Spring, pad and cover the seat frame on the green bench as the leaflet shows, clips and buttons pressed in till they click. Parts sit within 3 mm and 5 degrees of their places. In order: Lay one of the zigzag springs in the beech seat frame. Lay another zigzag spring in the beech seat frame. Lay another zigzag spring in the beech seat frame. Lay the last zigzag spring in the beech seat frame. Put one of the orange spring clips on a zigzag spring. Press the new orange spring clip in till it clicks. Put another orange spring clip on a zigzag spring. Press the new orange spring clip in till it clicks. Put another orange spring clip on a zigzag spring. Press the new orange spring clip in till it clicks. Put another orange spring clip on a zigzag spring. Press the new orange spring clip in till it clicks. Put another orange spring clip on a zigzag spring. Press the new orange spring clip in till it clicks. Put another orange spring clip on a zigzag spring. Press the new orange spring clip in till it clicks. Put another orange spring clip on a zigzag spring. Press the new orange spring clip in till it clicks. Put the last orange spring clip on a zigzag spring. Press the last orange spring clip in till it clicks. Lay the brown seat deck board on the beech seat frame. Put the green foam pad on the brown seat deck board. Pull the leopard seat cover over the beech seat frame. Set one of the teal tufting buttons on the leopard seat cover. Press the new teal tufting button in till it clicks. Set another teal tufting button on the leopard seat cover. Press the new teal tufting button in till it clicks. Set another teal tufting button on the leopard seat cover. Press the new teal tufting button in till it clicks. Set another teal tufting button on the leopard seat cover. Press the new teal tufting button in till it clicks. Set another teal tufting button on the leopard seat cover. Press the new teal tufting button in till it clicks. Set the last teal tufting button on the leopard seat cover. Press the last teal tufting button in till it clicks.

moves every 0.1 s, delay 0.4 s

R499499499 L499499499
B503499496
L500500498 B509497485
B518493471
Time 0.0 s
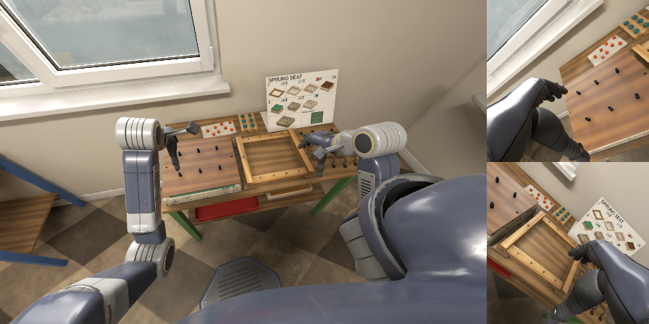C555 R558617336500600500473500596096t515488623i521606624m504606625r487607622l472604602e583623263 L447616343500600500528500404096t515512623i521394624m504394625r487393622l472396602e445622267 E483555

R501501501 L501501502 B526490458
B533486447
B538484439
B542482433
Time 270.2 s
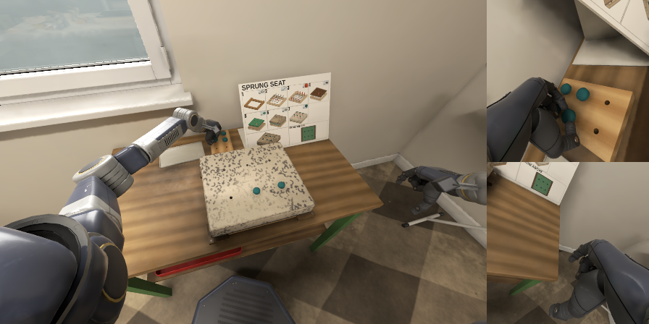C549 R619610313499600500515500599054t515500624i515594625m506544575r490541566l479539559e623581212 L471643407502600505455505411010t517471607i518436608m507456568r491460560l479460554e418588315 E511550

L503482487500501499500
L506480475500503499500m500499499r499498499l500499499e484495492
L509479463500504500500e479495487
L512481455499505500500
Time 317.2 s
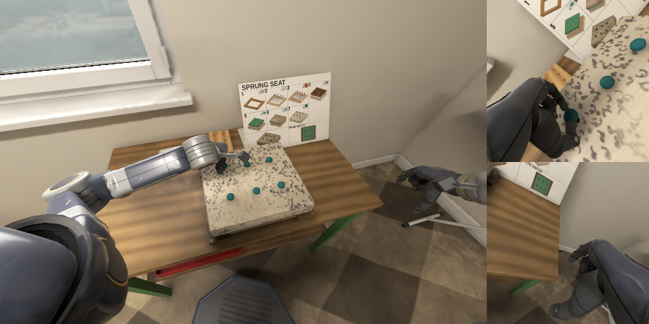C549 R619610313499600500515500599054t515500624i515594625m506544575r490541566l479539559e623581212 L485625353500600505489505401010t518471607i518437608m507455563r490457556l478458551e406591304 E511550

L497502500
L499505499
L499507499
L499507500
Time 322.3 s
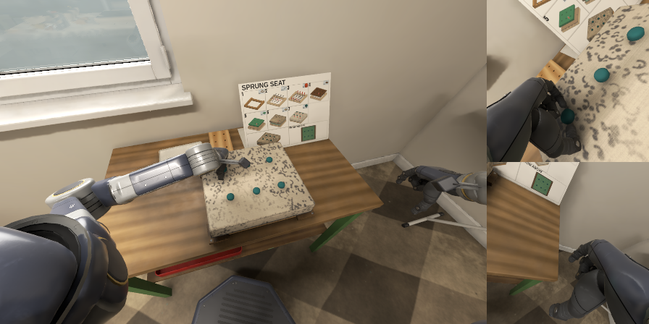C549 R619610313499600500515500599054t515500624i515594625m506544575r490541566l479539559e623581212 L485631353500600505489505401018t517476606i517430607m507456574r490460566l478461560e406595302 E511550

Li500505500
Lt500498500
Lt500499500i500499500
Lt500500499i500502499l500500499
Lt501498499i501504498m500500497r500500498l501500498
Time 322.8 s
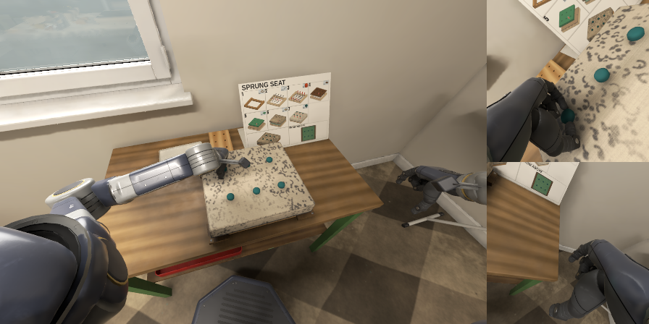C549 R619610313499600500515500599054t515500624i515594625m506544575r490541566l479539559e623581212 L485631353500600505489505401012t517472606i517435608m507456574r490460566l478461560e406595302 E511550

Lt501496498i501506497r500500497l501500497
Lm500500497r500500497
L500499498t500495498i501507497m500500497r500500497l501500497
L500498498t500497499i501505498m500500497r500500497
L500497499t500498499m500500497r500500497l500500498
L500497499t500497499i501506498m500500497r500500497l500500498
L500497499m500500497l500499498
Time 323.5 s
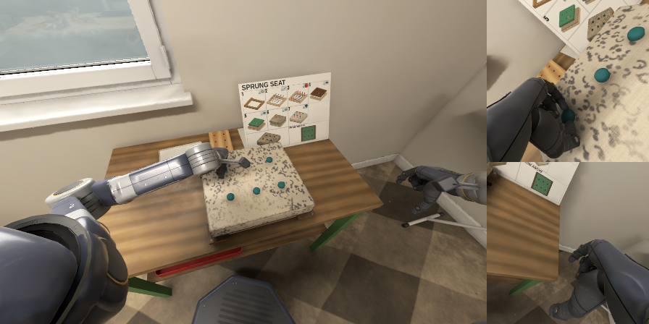C549 R619610313499600500515500599054t515500624i515594625m506544575r490541566l479539559e623581212 L485631353500600505489505401010t517471606i518436607m507456571r490460563l479461557e406594302 E511550

Lt500496498i501507497m500500497r500499498l500499498
Li501508496m500500497
Lt501495498m500499498r499499498l500499499
Lm500499498l500499499
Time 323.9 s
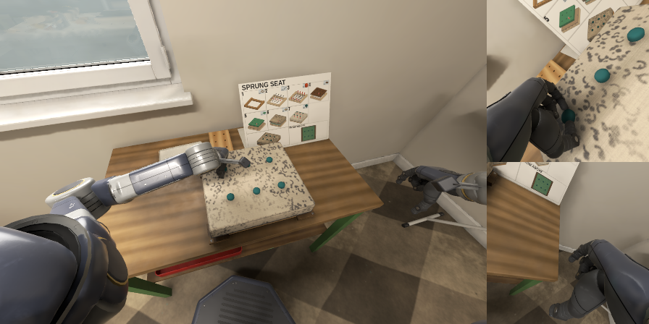C549 R619610313499600500515500599054t515500624i515594625m506544575r490541566l479539559e624581212 L485631353500600505489505401010t517471606i518436608m507456567r491460560l479461554e407594302 E511550

L499499499t501498499i501504498m500499500r500499500
L499500499t500500499i500500499m500501501r501500501l500501501
L499502499t500502500i500498500l500501501
Lt499503500i499497500
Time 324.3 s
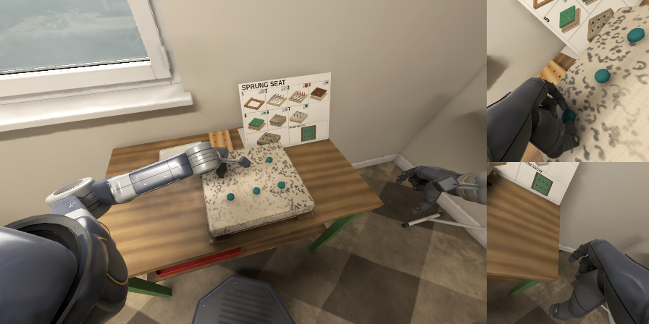C549 R619610313499600500515500599054t515500624i515594625m506544575r490541566l479539559e624581212 L485631353500600505489505401010t517471607i517436608m507455563r490459557l478459552e407594302 E511550

L499502499t499505500i499496500
Lt499508501i499492500m500500503r500500502l501500502
L500497499t499509501i499490499m500500506r500502503l501501504
L500493499m500500506r499501506e501493505
L499486499t500503500m500500506r499500504l500500503
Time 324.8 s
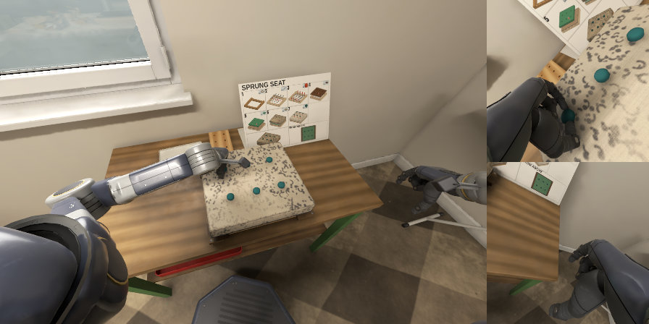C549 R619610313499600500515500599054t515500624i515594625m506544575r490541566l479539559e623581212 L485631353500600505489505401013t517473606i517434608m507456564r491459558l478460553e406595302 E511550

L499478499i500499500r499499503l500500503
L491475499m500500503r500500502l500500502
L476478498499501500500r500500502l500500502
L463483498e474489478
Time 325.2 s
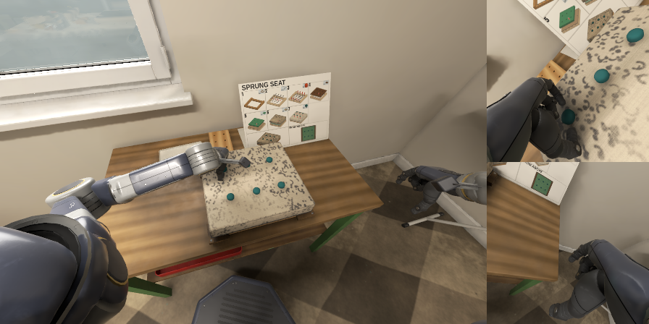C549 R619610313499600500515500599054t515500624i515594625m506544575r490541566l479539559e623581212 L485630353500600505489505401027t516482607i516424607m507456569r491461562l479461556e406594303 E511550

L456488498498501500500
L452491498498502500500
L452492498499502500500
L453492498499502500500e479492462
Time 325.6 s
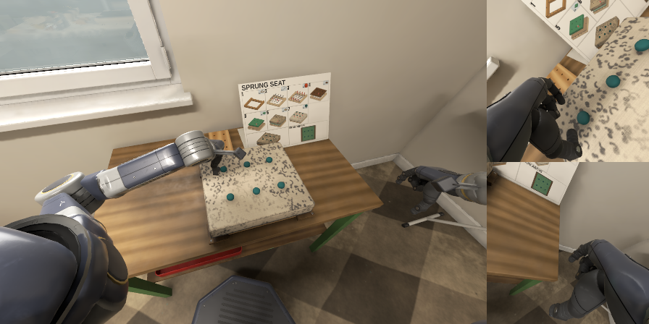C549 R619610313499600500515500599054t515500624i515594625m506544575r490541566l479539559e623581212 L480621353500600504488504401028t516483607i516423607m507456574r490460565l479461559e403590302 E511550

L453492498498501501500
L458492498498501501500
L467494498499501500500
L478496498
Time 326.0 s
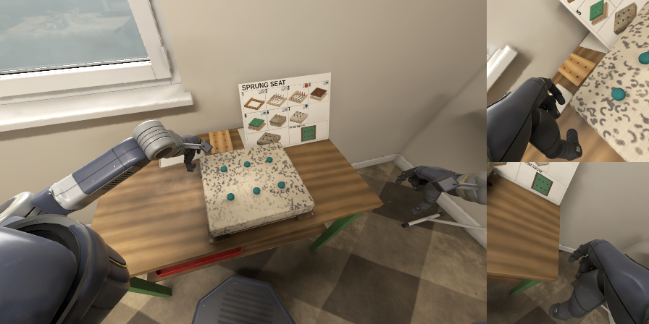C549 R619610313499600500515500599054t515500624i515594625m506544575r490541566l479539559e624581212 L460616353500600502486502401028t516483607i516423607m507456574r490460566l479461560e391587286 E511550

hold
hold
hold
hold
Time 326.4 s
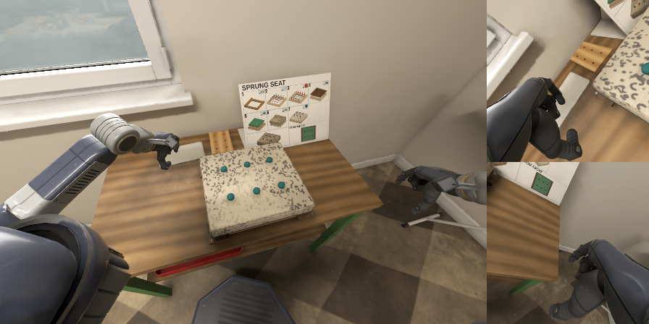C549 R619610313499600500515500599054t515500624i515594625m506544575r490541566l479539559e624581213 L442613352500600500484500401028t516483607i516423607m507456574r490460566l479461560e384585273 E511550

hold
hold
hold
hold
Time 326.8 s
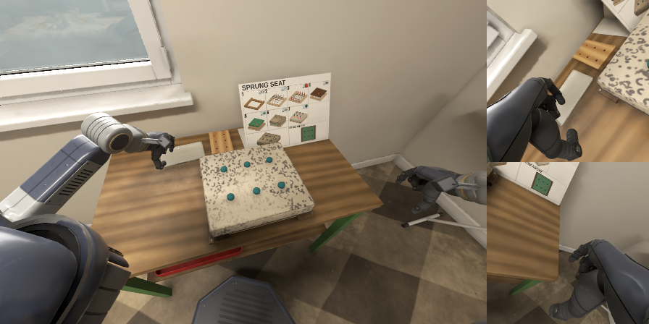C549 R619610313499600500515500599054t515500624i515594625m506544575r490541566l479539559e624581213 L439613352500600500484500401028t516483607i516423607m507456574r490460566l479461560e384585271 E511550

hold
hold
L499499499
hold
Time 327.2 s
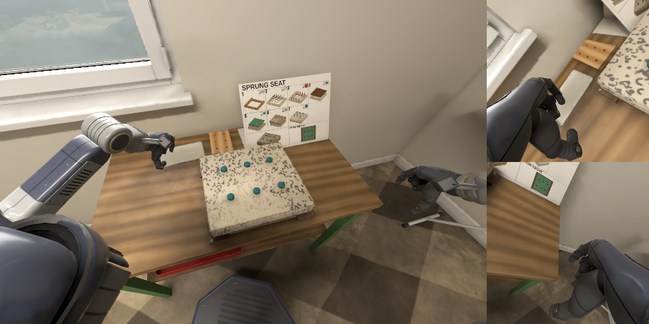C549 R619610313499600500515500599054t515500624i515594625m506544575r490541566l479539559e624581213 L439613352500600500484500401028t516483607i516423607m507456574r490460566l479461560e384585271 E511550

hold
hold
hold
hold
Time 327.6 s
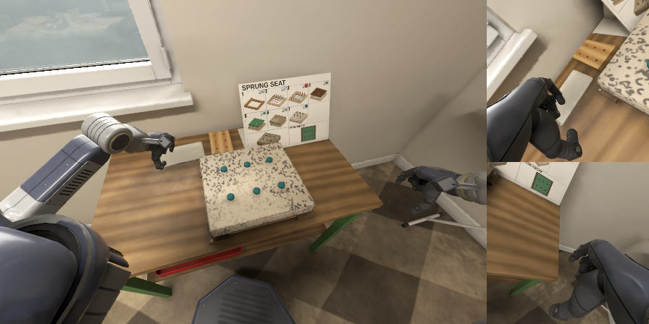C549 R619610313499600500515500599054t515500624i515594625m506544575r490541566l479539559e624581213 L439613352500600500484500401028t516483607i516423607m507456574r490460566l479461560e384585271 E511550

done
